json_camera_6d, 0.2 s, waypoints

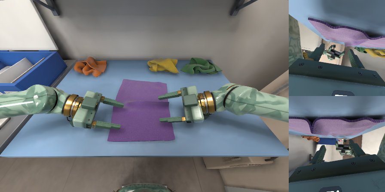R 66 45 352, -90 18 40, -2 90 -44, 75. L -92 68 344, 90 27 34, 0 -77 63, 75. Base. Head 0 50. Camera 1166, 0 -64 -77
{"right": {"position": [0.066, 0.045, 0.352], "rotation": [0.440, 0.400, 0.804, -0.017, 0.899, -0.438], "gripper": 0.075}, "left": {"position": [-0.092, 0.068, 0.344], "rotation": [-0.431, 0.574, 0.696, -0.004, -0.773, 0.635], "gripper": 0.075}, "base": [0.000, 0.000, 0.000], "head": [-0.001, 0.873]}

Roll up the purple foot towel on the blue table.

{"right": {"position": [0.066, 0.058, 0.346], "rotation": [0.439, 0.506, 0.743, -0.008, 0.829, -0.559], "gripper": 0.075}, "left": {"position": [-0.092, 0.068, 0.344], "rotation": [-0.432, 0.574, 0.696, -0.004, -0.773, 0.635], "gripper": 0.075}, "base": [0.000, 0.000, 0.000], "head": [-0.001, 0.872]}
